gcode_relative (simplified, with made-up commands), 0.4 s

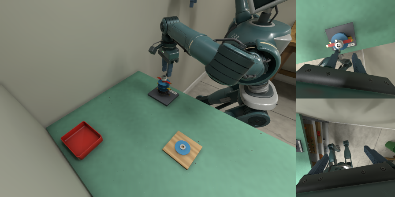R 373 -185 336, 0 0 -100, 0 -100 0, 110. L 384 273 132, 0 1 -100, 69 -73 -1, 41. Base. Camera 231 841 521, 30 -65 -70, -92 -39 -3

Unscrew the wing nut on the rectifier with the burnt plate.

T2 G91 G1 X36.2 Y14.8 Z0.7 A0.1 B0.0 C-8.8 S40.5
